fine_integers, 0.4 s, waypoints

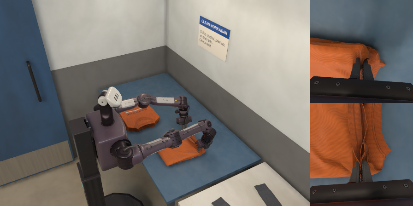R 659 -96 839, -9 34 -94, 100 2 -9, 5. L 660 110 838, -8 -34 -94, 100 3 -9, 5. Base. Camera -201 -1207 2237, 34 74 -58, 90 -43 -1
65925,-9578,83893,-19929,-19981,-2585,451,65998,11039,83801,20250,21104,-4503,496,0,0,0

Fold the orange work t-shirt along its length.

66079,-9472,83768,-19814,-20061,-2524,1751,66037,11069,83817,20220,21033,-4499,1796,0,3,0
